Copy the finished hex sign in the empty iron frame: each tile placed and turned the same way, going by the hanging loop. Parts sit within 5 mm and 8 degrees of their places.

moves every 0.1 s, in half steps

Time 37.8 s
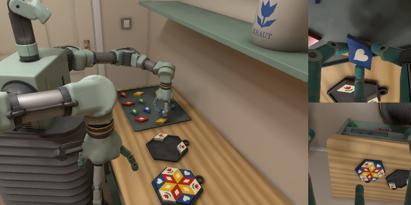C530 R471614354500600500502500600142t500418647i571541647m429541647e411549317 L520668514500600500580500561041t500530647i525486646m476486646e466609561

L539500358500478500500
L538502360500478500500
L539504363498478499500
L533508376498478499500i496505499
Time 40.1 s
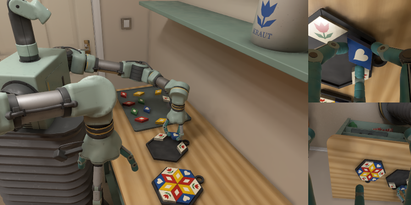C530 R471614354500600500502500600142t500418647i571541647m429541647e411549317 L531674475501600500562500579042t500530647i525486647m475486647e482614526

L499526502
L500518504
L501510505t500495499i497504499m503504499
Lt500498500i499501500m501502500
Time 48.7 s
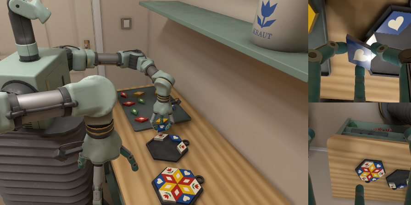C530 R471614354500600500502500600142t500418647i571541647m429541647e411548317 L516668481500600500583500444042t500529647i525485647m475486647e479604542

L542500365500560500500
L544502366499560497500
L540504373499560497500
L535508388499558497500
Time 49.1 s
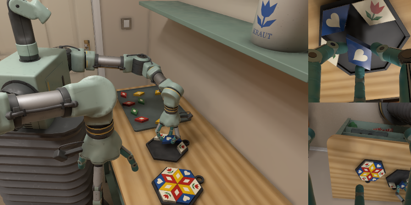C530 R471614354500600500502500600142t500418647i571541647m429541647e411549317 L523669460500600500559500420042t500529647i525485647m475486647e486603520

L526512411500550500500
L518514437498538499500
L512514460498526499500i495506498
hold
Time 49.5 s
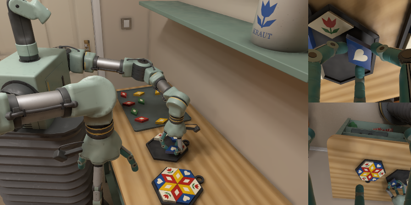C530 R471614354500600500502500600142t500418647i571541647m429541647e411548317 L527671447500600500538500408042t500529647i525485647m475486647e487603506

hold
hold
hold
hold
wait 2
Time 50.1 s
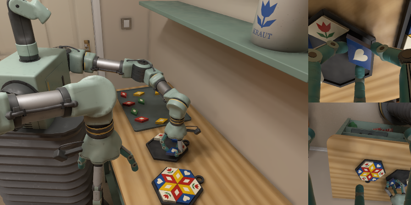C530 R471614354500600500502500600142t500418647i571541647m429541647e411548317 L527672446500600500536500407042t500529647i526486647m475486647e487603504

L497498505
hold
hold
L496496502
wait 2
L497508501
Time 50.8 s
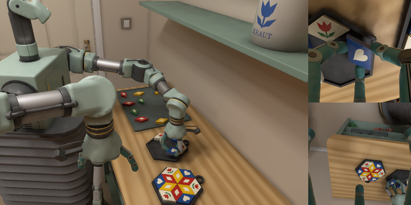C530 R471614354500600500502500600142t500418647i571541647m429541647e411548317 L527672446500600500536500407042t500529647i526486647m475486647e487603505

L497518498
L498526496
L498524496
L500516496
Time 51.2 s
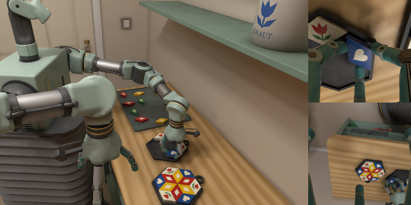C530 R471614354500600500502500600142t500418647i571541647m429541647e411548317 L527676446500600500536500407042t500529647i526486647m475486647e487605504

L500510496t500494498i496504499m505504498
Lt500498499i499501499m502502499
Lt500501500i501500500m499500500
Lt500503500i502499500m498499500
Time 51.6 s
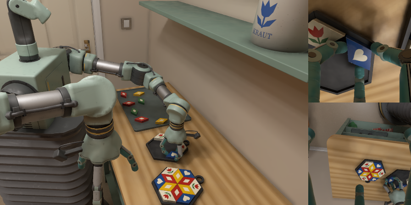C530 R471614354500600500502500600142t500418647i571541647m429541647e411548317 L527677445500600500536500407044t500529647i527485647m474485647e487606503

Lt500504500i503499500m497499500
Lt500504500i504498500m496498500
L497496501500498500500t500505500i505497500m495498500
Li503498500m497498500
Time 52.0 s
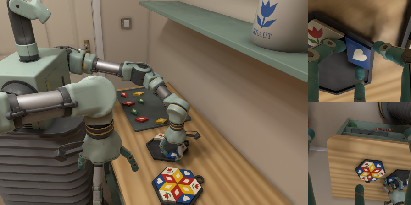C530 R471614354500600500502500600142t500418647i571541647m429541647e411548317 L527677445500600500536500407053t500534647i530483647m470483647e487606502

Li501499500
hold
hold
hold
L497482501
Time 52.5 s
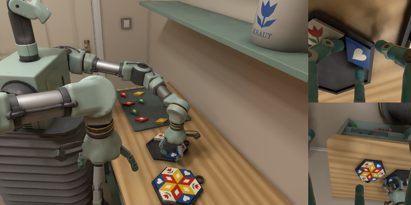C530 R471614354500600500502500600142t500418647i571541647m429541647e411548317 L527677445500600500537500407057t500536647i532482647m469482647e487606502

L498466503
L496458514500498500500
L497460529500494500500
L497468554500488500500e499490550
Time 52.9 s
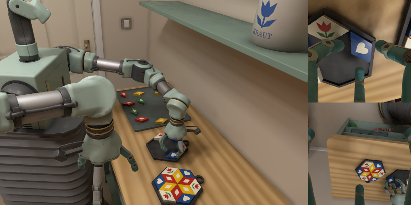C530 R471614354500600500502500600142t500418647i571541647m429541647e411548317 L527672447500600500538500408057t500536647i532482647m469482647e487603504

L497474580500482500500e496496570
L496478609500478500500
L496482634500476500500
L495486648500476500500
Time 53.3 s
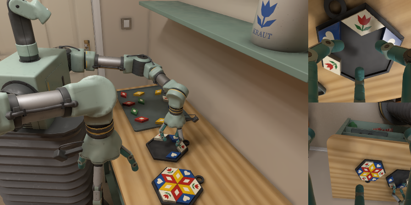C530 R471614354500600500502500600142t500418647i571541647m429541647e411548317 L527669464501600500549500413057t500536647i532482647m469482647e486602518

L495490652500476500500
L495494652500478500500
L495496652500478500500
L494498654500476500500
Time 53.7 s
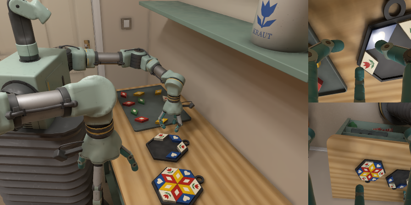C530 R471614354500600500502500600142t500418647i571541647m429541647e411549317 L527668488501600500559499420057t500536647i532482647m469482647e481601538

L494498654499476502500
L495498655499476502500
L495498655500476500500
L495498655500478500500
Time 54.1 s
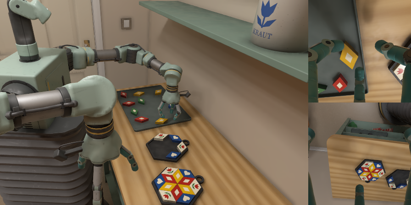C530 R471614354500600500502500600142t500418647i571541647m429541647e411549317 L527668512501600500570499428057t500536647i532482647m469482647e472600554

L496498653500476500500
L495496652500476500500
L495496652502476501500
L495498652502476501500
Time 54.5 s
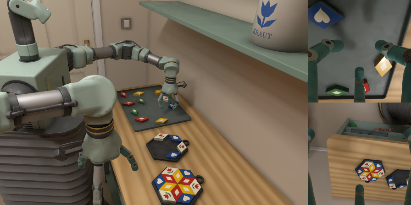C530 R471614354500600500502500600142t500418647i571541647m429541647e411549317 L526668536500600500578500438057t500536647i532482647m469482647e463599566

L495500652500478500500
L495502652500478500500
L496506650501478498500
L495508636501476498500
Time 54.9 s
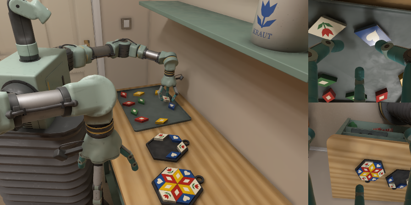C530 R471614354500600500502500600142t500418647i571541647m429541647e411549317 L526669560500600499585499448057t500536647i532482647m469482647e457599572

L496512618501476498500
L495514588500480500500
L497516561502486501500
L497512533502492501500
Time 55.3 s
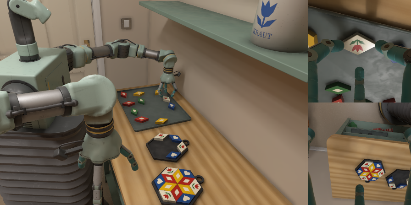C530 R471614355500600500502500600142t500418647i571541647m429541647e411549317 L526671575500600499591500457057t500536647i532482647m469482647e456600573

L498506515
L498500503501498498500
hold
hold
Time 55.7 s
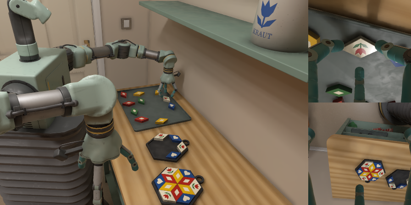C530 R471614354500600500502500600142t500418647i571541647m429541647e411549317 L526672576501600500591500459057t500536647i532482647m469482647e456601573

hold
L497510498
L498524496
L498534496
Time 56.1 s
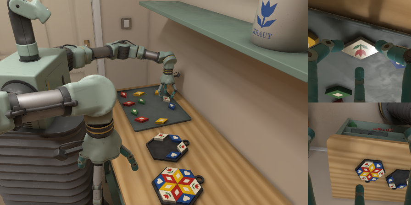C530 R471614354500600500502500600142t500418647i571541647m429541647e411549317 L526674576501600500591499459057t500536647i532482647m469482647e456601573

L499534497
L498524499
hold
L497502498
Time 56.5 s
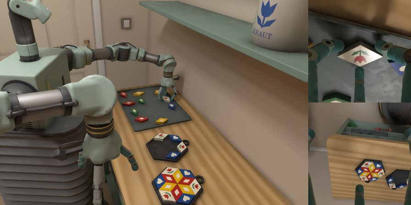C530 R471614354500600500502500600142t500418647i571541647m429541647e411549317 L526679576501600500591499459057t500536647i532482647m469482647e457604572

Lt500495500i496502500m505503500
Lt500487500i489506500m511507500
Li489506500
Lt500496499i495503499m505503499
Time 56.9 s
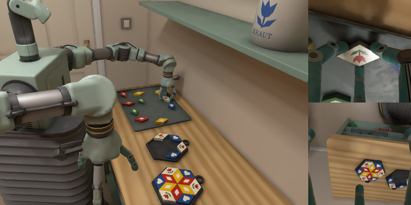C530 R471614354500600500502500600142t500418647i571541647m429541647e411549317 L526678575501600500591499459042t500528648i525485648m474485648e456604572

Lt500496497i494504497m508505496
hold
Lt500495498i494502497
Lm507504497
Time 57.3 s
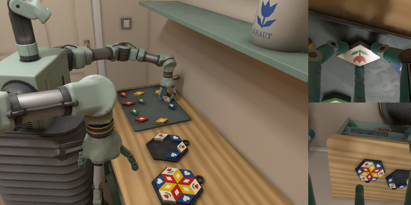C530 R471614354500600500502500600142t500418647i571541647m429541647e411549317 L526679575501600500591499459042t500529646i525486646m475486647e456604572

hold
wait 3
L498496496
hold
hold
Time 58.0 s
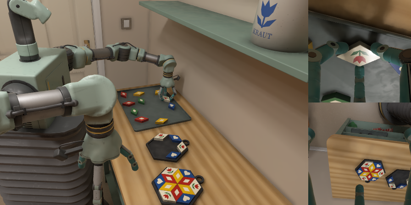C530 R471614354500600500502500600142t500418647i571541647m429541647e411549317 L526679575501600500591499459042t500529646i525486646m475485647e456604572

hold
L498496499
Lm507505497
hold
L498486499
L497468498
L495456493
L494454483500498500500
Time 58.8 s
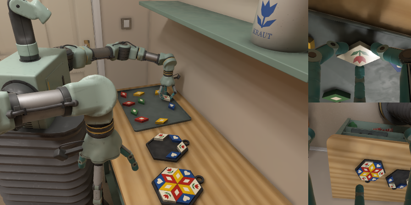C530 R471614354500600500502500600142t500418647i571541647m429541647e411549317 L526675575501600500591499459042t500529646i525486646m475486647e456602572

L492458463500496500500
L491466439500494500500
L488472410500492500500
L485478383500492500500
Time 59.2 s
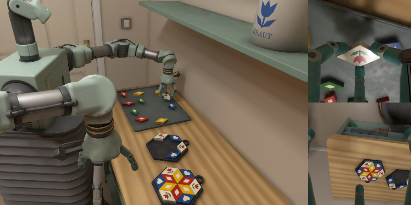C530 R471614355500600500502500600142t500418647i571541647m429541647e411549317 L525670567501600500592499461042t500529646i525486646m475486647e455599574

L482482364500492500500i494501499
L480486356499492502500
L481490354499492502500
L479494353499490502500e537516464
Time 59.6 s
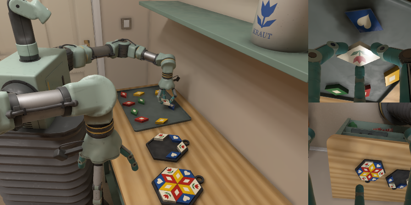C530 R471614354500600500502500600142t500418647i571541647m429541647e411549317 L522668545500600500594500465042t500529646i525485646m475486647e457599572

L479496353500490500500
L480496352500490500500
L480498352500492500500
L482496353498492499500
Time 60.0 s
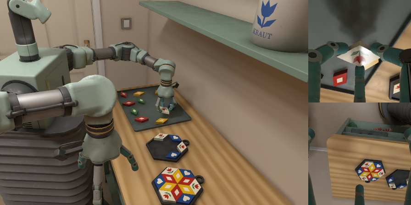C530 R471614354500600500502500600142t500418647i571541647m429541647e411549317 L520668522500600501596500471042t500529646i525485646m475486647e464602565

L479498353498492499500
L481498354498492499500
L479498353499492502500
L481498354499490502500
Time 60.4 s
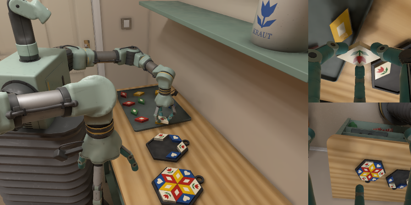C530 R471614354500600500502500600142t500418647i571541647m429541647e411549317 L517668498501600500597499475042t500529646i525485646m475486647e472604553

L479498353500490500500
L480498356498490499500
L480500356498492499500
L480502356498492499500
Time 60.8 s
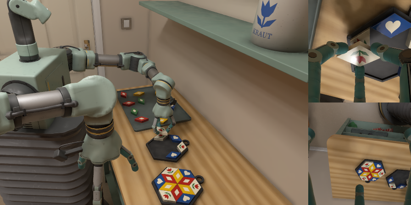C530 R471614354500600500502500600142t500418647i571541647m429541647e411549317 L514668475500600500598500480042t500529646i525485646m475486647e480606537

L480506363500492500500
L483510379500492500500
L487512404500492500500
L490516429498494499500e507526432
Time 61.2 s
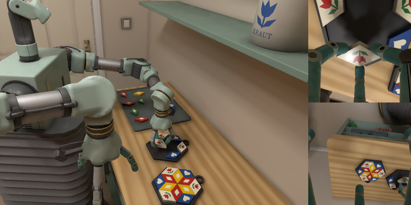C530 R471614354500600500502500600142t500418647i571541647m429541647e411549317 L511670454500600500599500484042t500529646i525485646m475486647e485608520

L493514457
L494510478498496499500
hold
L497500501
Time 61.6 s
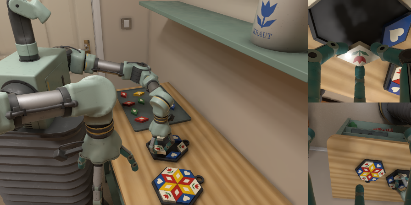C530 R471614354500600500502500600142t500418647i571541647m429541647e411548317 L511672449500600500599500487042t500529646i525485646m475486647e485611515

hold
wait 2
Li495502498
L497498505
hold
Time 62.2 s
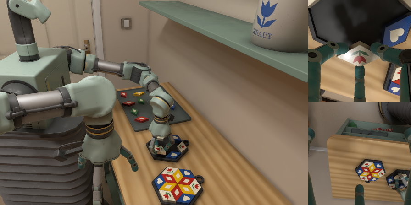C530 R471614354500600500502500600142t500418647i571541647m429541647e411548317 L511672449500600500599499487042t500529646i525485646m475486647e485611515

hold
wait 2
L499508502500502500500
L498518499500504500500
L497526498
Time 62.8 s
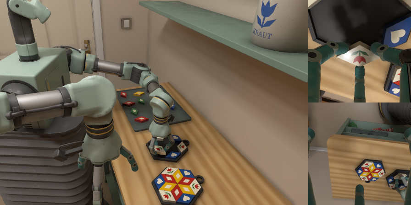C530 R471614354500600500502500600142t500418647i571541647m429541647e411548317 L511673449500600500599500486042t500529646i525485646m475486647e485612515

L497524498
L495516497
L493510496t500497499i497501499m505504498
Lt500499500i499500500m502501500
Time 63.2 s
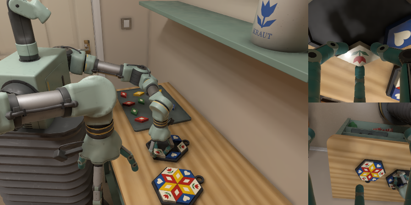C530 R471614354500600500502500600142t500418647i571541647m429541647e411548317 L510677448500600500599500485042t500529646i525485646m474486647e485614514

Lt500501500i501500500m499500500
Lt500502500i502499500m498499500
Lt500503500i503498500m497498500
Lt500504500i503497500m496497500
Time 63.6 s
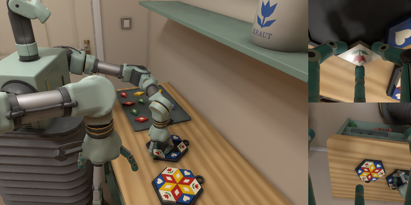C530 R471614354500600500502500600142t500418647i571541647m429541647e411548317 L510677448500600500599500485046t500531647i527485646m474485646e485614514

Lt500505500i503497500m494496500
Lm494496501
hold
Li501500500m499500500
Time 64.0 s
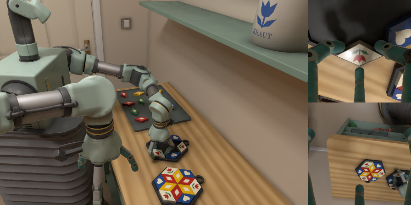C530 R471614354500600500502500600142t500418647i571541647m429541647e411548317 L510677448500600500599500485056t500536647i531482646m468482647e485615514

Lm501501500
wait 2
L499480502
L498466503
L500456512500498500500
L502462524500496500500
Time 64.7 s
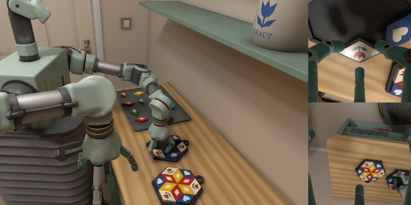C530 R471614354500600500502500600142t500418647i571541647m429541647e411548317 L510674448500600500599500485056t500536647i531482646m469482647e485612514

L508468549500492500500
L511474572500490500500
L519478599500486500500
L523482620500486500500
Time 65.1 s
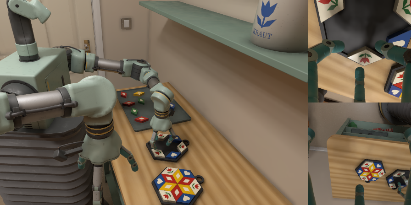C530 R471614354500600500502500600142t500418647i571541647m429541647e411548317 L512670457501600500600499490056t500536647i531482646m469482647e484609523

L526486631500486500500
L527490636500486500500
L526494638500486500500
L526496638500486500500
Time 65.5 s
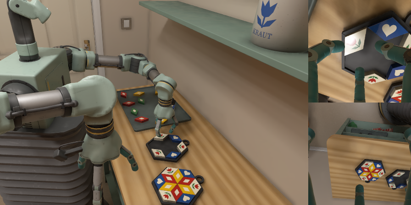C530 R471614354500600500502500600142t500418647i571541647m429541647e411548317 L517668478501600500600499498056t500536647i531482646m469482647e480607539

L526496638500486500500e460500581
L526496638500486500500e458500575
L526498638500486500500e461496567
L528498639500484500500e462490561
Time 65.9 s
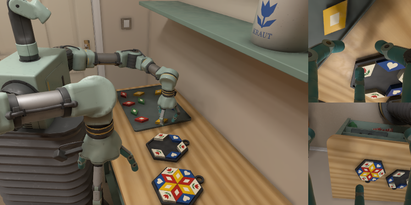C530 R471614354500600500502500600142t500418647i571541647m429541647e411549317 L521668500500600500600500506056t500536647i531482646m469482647e473606552

L528496639500484500500e464492553
L528498639501484498500e465492549
L526498638501486498500
L526500638501486498500
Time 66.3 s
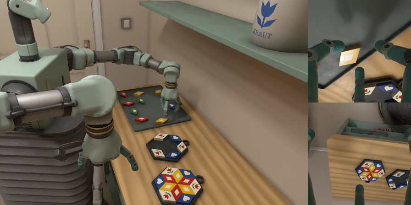C530 R471614354500600500502500600142t500418647i571541647m429541647e411549317 L526668522501600500599500514056t500536647i531482646m469482647e467605561

L527502636500486500500
L526506633500486500500
L523508623500486500500
L519510606501486498500
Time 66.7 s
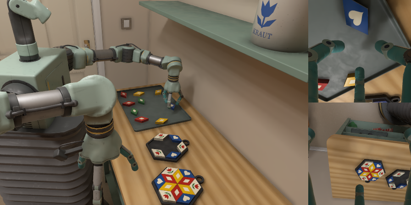C530 R471614354500600500502500600142t500418647i571541647m429541647e411549317 L531669543500600499598500522056t500536647i531482646m469482647e464604565

L514514580503488499500
L508516553503490499500
L503512530
hold
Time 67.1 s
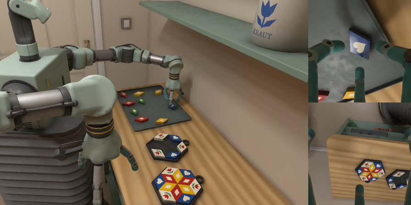C530 R471614354500600500502500600142t500418647i571541647m429541647e411549317 L533672554500600500596500528056t500536647i531482646m469482647e463604565

L500500504
hold
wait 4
L498498496
hold
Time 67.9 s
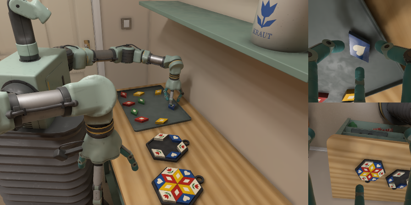C530 R471614354500600500502500600142t500418647i571541647m429541647e411549317 L533672554501600501596499528056t500536647i531482646m469482647e463605565

hold
L497496498
hold
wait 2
L497512501
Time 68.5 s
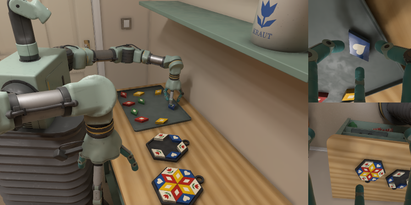C530 R471614354500600500502500600142t500418647i571541647m429541647e411549317 L533672554501600501596499528056t500536647i531482646m469482647e463605565

L497524501
L496536500
L498534499
L498526499
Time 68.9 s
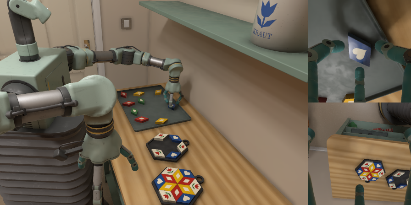C530 R471614354500600500502500600142t500418647i571541647m429541647e411549317 L533677554500600501596499528056t500536647i531482646m469482647e464607564

L498512499
hold
Lt500496500i497502500m504502500
Lt500488500i490506500m511506500
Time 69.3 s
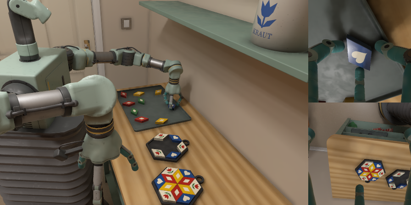C530 R471614354500600500502500600142t500418647i571541647m429541647e411549317 L533679554501600501596499528055t500535647i530482646m469482647e464608564

Lt500488500i490506500m511506500
Lt500498499i497502499m503502499
Lt500496498i494504497m506504497
hold
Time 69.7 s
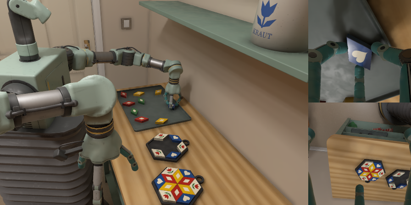C530 R471614354500600500502500600142t500418647i571541647m429541647e411549317 L533679554501600501596499528043t500530647i525485646m475485647e464608564

Lt500493498i493504498m507505497
hold
Lt500493498
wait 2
L497478501
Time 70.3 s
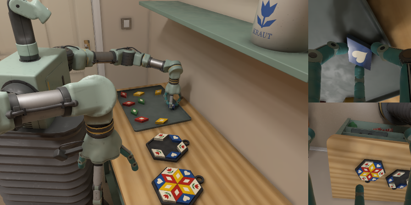C530 R471614354500600500502500600142t500418647i571541647m429541647e411549317 L533679554501600501596499528041t500529647i524485646m475486646e464608564

L497462498
L494452490498504499500i494505498m506505498
L489454475500506500500
L480462451500510500500
